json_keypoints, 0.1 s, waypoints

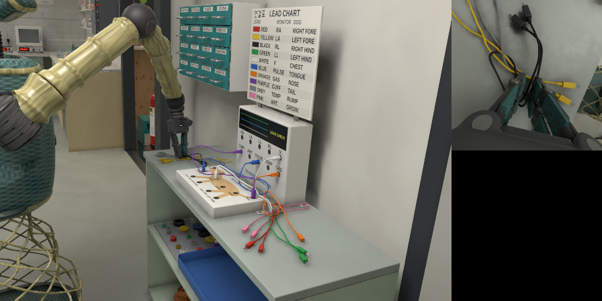R 725 111 792, 2 -26 -97, -100 -9 0, 16. Base. Camera 55 -1498 1328, 47 84 -29, 88 -47 4
{"arm": {"points": [722.2, 142.5, 908.0, 742.9, 112.9, 792.1, 707.1, 109.8, 792.1]}, "base": [0.0, 0.0, 0.000]}

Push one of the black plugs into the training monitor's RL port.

{"arm": {"points": [722.8, 142.3, 907.0, 743.5, 112.1, 791.3, 708.2, 109.0, 791.3]}, "base": [0.2, 0.0, 0.001]}
